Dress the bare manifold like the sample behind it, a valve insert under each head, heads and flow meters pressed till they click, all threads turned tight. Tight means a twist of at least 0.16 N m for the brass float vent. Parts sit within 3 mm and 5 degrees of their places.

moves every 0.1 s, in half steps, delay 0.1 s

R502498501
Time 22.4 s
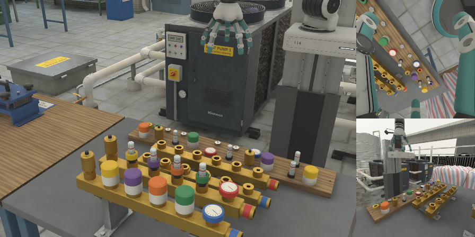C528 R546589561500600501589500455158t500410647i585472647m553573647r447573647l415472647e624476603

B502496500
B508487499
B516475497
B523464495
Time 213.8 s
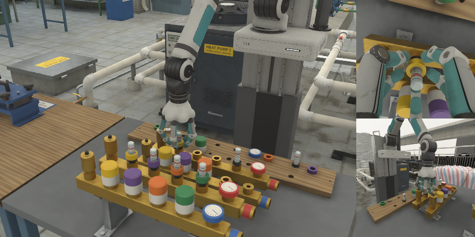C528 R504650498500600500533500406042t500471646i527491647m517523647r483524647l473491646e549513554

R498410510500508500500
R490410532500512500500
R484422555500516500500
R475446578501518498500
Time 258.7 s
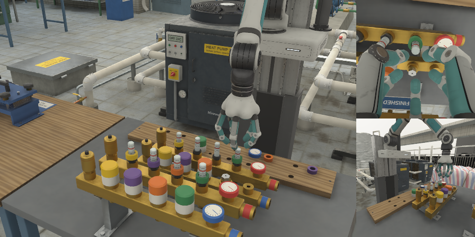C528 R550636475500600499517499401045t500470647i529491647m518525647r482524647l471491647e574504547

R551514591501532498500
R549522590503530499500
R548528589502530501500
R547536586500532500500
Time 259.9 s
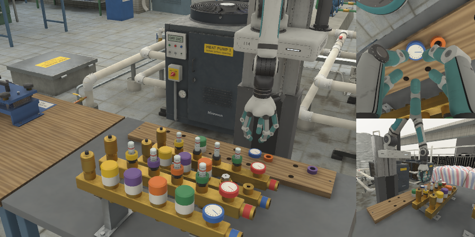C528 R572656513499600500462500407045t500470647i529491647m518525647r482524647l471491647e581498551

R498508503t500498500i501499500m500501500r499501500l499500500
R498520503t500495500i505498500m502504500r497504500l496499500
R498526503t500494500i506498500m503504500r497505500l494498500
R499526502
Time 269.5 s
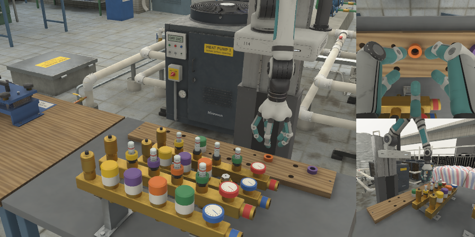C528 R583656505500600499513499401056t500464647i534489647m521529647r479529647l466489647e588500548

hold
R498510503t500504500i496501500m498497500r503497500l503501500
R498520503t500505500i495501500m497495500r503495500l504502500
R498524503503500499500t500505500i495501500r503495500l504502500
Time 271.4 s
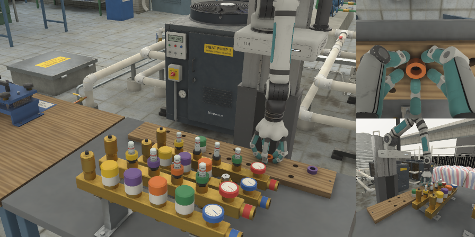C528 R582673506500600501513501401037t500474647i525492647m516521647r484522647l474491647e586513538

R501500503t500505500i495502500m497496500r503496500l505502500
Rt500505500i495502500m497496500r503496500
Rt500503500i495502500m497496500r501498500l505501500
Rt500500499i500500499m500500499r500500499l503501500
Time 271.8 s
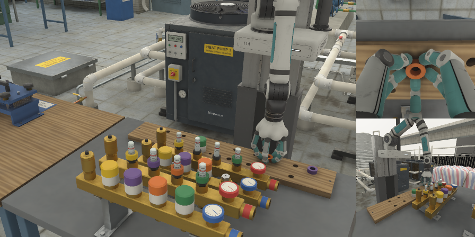C528 R582673506500600501513501401029t500478647i521493647m513518647r486519647l478493647e586513538

Rt500505497i494502497m497495497r504495497l505501497
Rt500507496i491503495m495492495r506492495l508503495
R499496502t500507497l507502496
R494480501r505493497
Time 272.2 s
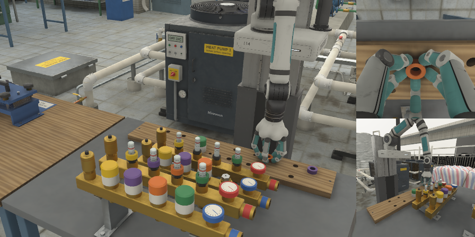C528 R582673506500600501513501401027t500479646i520493647m513517646r487518646l480494646e586513538

R485460497
R466440486
R446430477
R430426468
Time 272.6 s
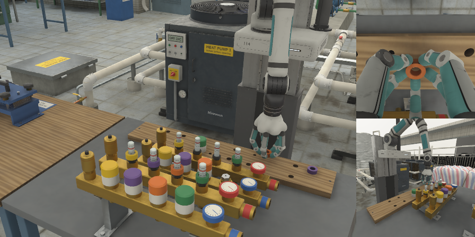C528 R577664503500600500513500401027t500479646i520493647m513517646r487518647l480493646e583506544

R422428465
R419432463
R416436463
R414440462
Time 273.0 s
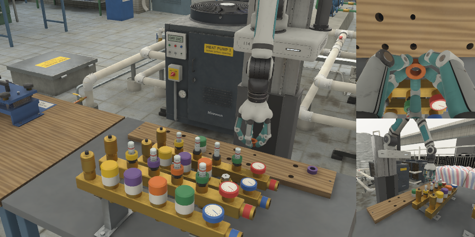C528 R560649495500600501513501401027t500479646i520493647m513517646r487518647l480493646e575501550

R411444460
R411454460
R419464463
R437486471
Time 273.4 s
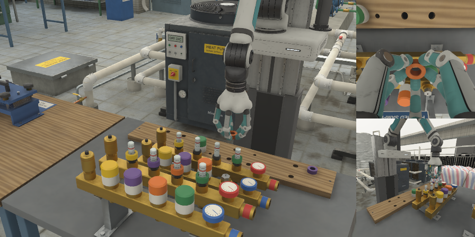C528 R541638486500600501513501401027t500479646i520493647m513517646r487518647l480493646e568502551

R458506483
R480510494497500501500
hold
R501498503
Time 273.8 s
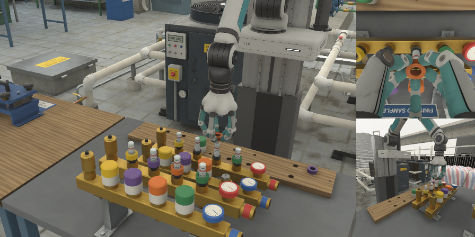C528 R534638482500600500513500401027t500479646i520493647m513517646r487518647l480493646e566505550

hold
R498500503t500507497i490503495m494492495r507492495l508503496
R499508502t500508497i488503495m493491495r508491495l509504496
R499514502
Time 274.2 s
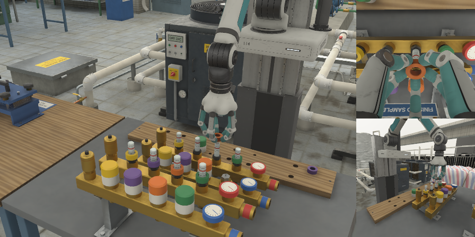C528 R534639482500600500513500401027t500479646i520494647m513517646r487518647l480494646e565506549

R499516502
R499518502i488503494r507491494
R501526503
R501538503
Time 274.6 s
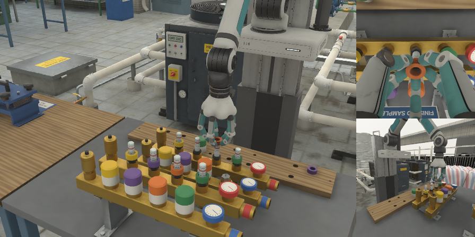C528 R534643482500600500513500401027t500479647i520493647m513517646r487518647l480494646e565509548

R498546503
R498542503
R499528504
R499516504
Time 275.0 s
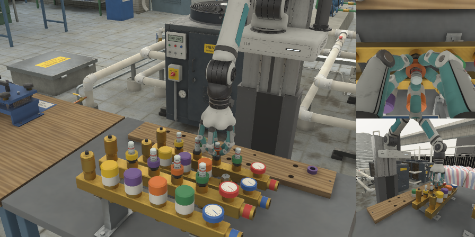C528 R534652482500600500513500401027t500479647i520493647m513517646r487518646l480494646e563514544

R499506502
hold
Rl509502495
hold
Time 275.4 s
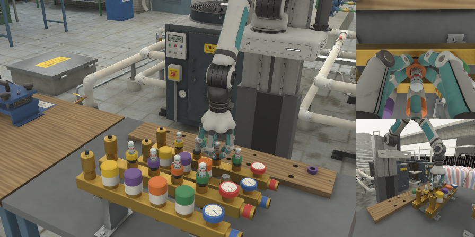C528 R534653482500600500513500401027t500479647i520493647m513517646r487518646l480494646e563514544

R499498502
hold
hold
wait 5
Ri489503494m493492495r506491495l508503496
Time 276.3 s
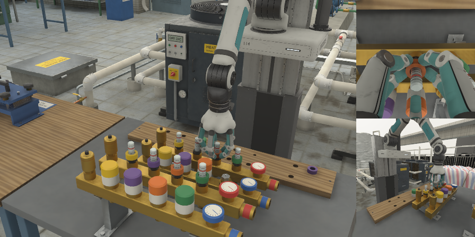C528 R534653482500600500513500401027t500479647i520493647m513517646r487518646l480494646e563514544

R499500504t500504498i495502497m496496498r503496498l504501498
R499502504500498500500t500499500i499500500m500500501r501500500l500499500
Ri501500500m501500500r500501500l499500500
R499502502500500500500t500499500m501500500l499500500
Rt500499500i501499500m501501499r500501500
Rt500498500i501499500r499501500l498499500
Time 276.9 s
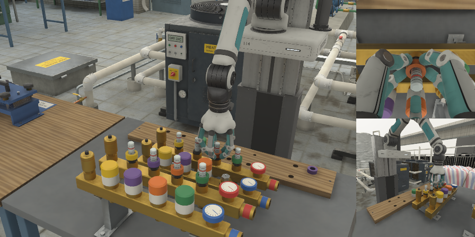C528 R534654482500600500513500401030t500477647i522493647m514518647r486519646l478493646e563515544

R499500504t500494500i505498500m503505500r497504500l495498500
R499494504t500493499i507497499m503506500r496505500l493498500
R499472504i505498499m503504500r497504500l495498500
R501444503t500498500i503499500
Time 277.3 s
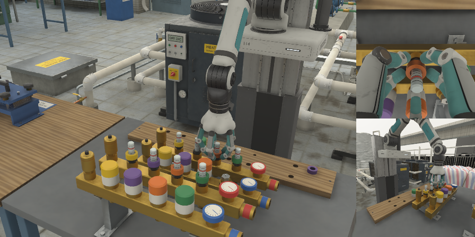C528 R534653482500600500513500401040t500471647i527491646m516523647r484523646l474491646e563513545

R503416502
R507400505
R519394504
R538400505
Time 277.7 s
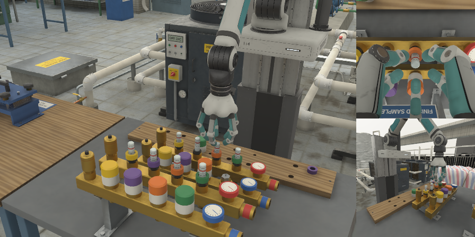C528 R535635482500600500513500401043t500470647i528490647m518523647r483524647l472491646e568501552

R564418506
R586444509
R602476510
R607504511
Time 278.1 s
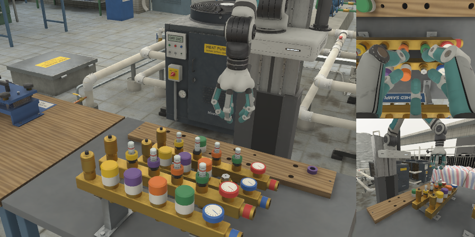C528 R550619483500600500513500401043t500470647i528490647m518523647r483524647l472491646e578492559

R607524511
R602534510
R600542511
R600548511
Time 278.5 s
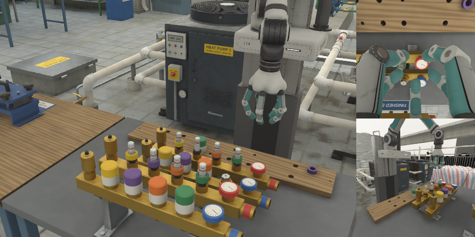C528 R573625485500600500513500401043t500470647i529490647m518523647r483524647l472491646e587492557

R595554510
R592558511
R591560510
R588562510
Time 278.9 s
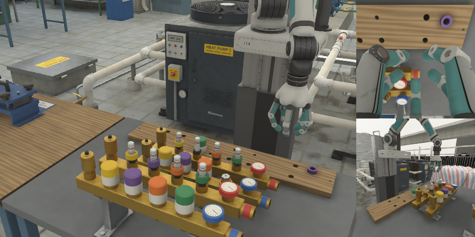C528 R594638486500600500513500401043t500470647i529490647m518523647r483524647l472491646e596497551

R582564508
R573562507
R553552508
R533540506
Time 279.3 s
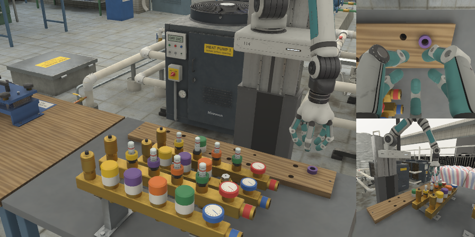C528 R612652488500600500513500401043t500470647i529490647m518523647r483524647l472491646e605505544

R515520503
hold
R499498504500500500500
hold
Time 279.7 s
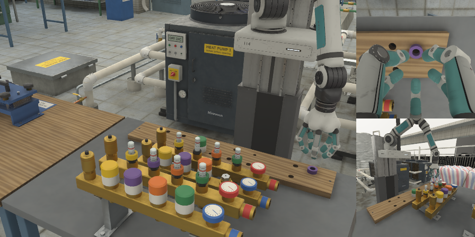C528 R615656488500600500513500401043t500470647i529490647m518523647r483524647l472491646e606507543

hold
R500518500
R500538500
R500546500
